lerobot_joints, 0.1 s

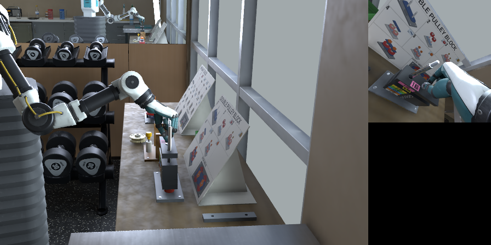R joints 19 28 94 8 -75 13, 533 -451 180, 4 -19 -98, 96 -26 9, 0, tips 16 44 123, 17 50 124, 7 45 63, -10 43 56, -22 41 51. Torso joints 447. Base. Camera 79 -1732 661, 35 89 -30, 93 -36 2
{"j1.pos": 19.3, "j2.pos": 27.8, "j3.pos": 94.4, "j4.pos": 8.4, "j5.pos": -74.8, "j6.pos": 12.7, "grip.pos": 0, "thumb_x.pos": 16.3, "thumb_y.pos": 44.0, "thumb_z.pos": 123.1, "index_x.pos": 17.1, "index_y.pos": 49.5, "index_z.pos": 123.7, "middle_x.pos": 6.7, "middle_y.pos": 44.8, "middle_z.pos": 63.0, "ring_x.pos": -9.8, "ring_y.pos": 43.2, "ring_z.pos": 55.8, "little_x.pos": -21.9, "little_y.pos": 41.5, "little_z.pos": 51.0, "t1.pos": 447.2, "forward.pos": 0.0, "left.pos": 0.0, "turn_left.pos": 0.0}

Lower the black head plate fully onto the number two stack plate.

{"j1.pos": 19.0, "j2.pos": 27.7, "j3.pos": 94.3, "j4.pos": 8.3, "j5.pos": -74.4, "j6.pos": 12.7, "grip.pos": 0, "thumb_x.pos": 16.8, "thumb_y.pos": 68.9, "thumb_z.pos": 110.7, "index_x.pos": 22.5, "index_y.pos": 25.4, "index_z.pos": 109.6, "middle_x.pos": 6.7, "middle_y.pos": 44.6, "middle_z.pos": 62.7, "ring_x.pos": -9.9, "ring_y.pos": 43.4, "ring_z.pos": 55.6, "little_x.pos": -21.5, "little_y.pos": 41.5, "little_z.pos": 50.9, "t1.pos": 447.3, "forward.pos": -0.1, "left.pos": 0.0, "turn_left.pos": 0.0}
